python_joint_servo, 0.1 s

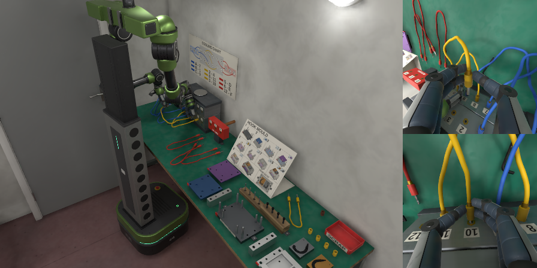R joints -40 16 64 -27 -109 -42, 433 9 902, 3 0 -100, 17 98 0, 7, tips 0 -13 144, 12 10 146, -12 13 146. L joints -11 -27 124 -12 -93 -88, 297 136 996, 0 -48 -88, 16 86 -48, 7, tips 0 11 144, 12 -12 147, -12 -14 147. Torso joints 832. Base. Camera -859 -1530 2150, 55 61 -57, 74 -68 -1
right.servo_j([-0.694, 0.272, 1.121, -0.475, -1.908, -0.732])
right.gripper.move(0.007)
right.move_thumb(0.000, -0.013, 0.144)
right.move_index(0.012, 0.010, 0.146)
right.move_middle(-0.012, 0.013, 0.146)
left.servo_j([-0.186, -0.464, 2.157, -0.202, -1.630, -1.536])
left.gripper.move(0.007)
left.move_thumb(0.000, 0.011, 0.144)
left.move_index(0.012, -0.012, 0.147)
left.move_middle(-0.012, -0.014, 0.147)
torso.move(0.832)
base.move(0.000, 0.000, 0.000)

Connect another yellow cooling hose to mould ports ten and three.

right.servo_j([-0.683, 0.292, 1.090, -0.507, -1.875, -0.719])
right.gripper.move(0.000)
right.move_thumb(0.000, 0.017, 0.126)
right.move_index(0.012, -0.015, 0.133)
right.move_middle(-0.012, -0.015, 0.133)
left.servo_j([-0.185, -0.459, 2.154, -0.202, -1.633, -1.538])
left.gripper.move(0.000)
left.move_thumb(0.000, -0.009, 0.134)
left.move_index(0.012, 0.007, 0.138)
left.move_middle(-0.012, 0.005, 0.139)
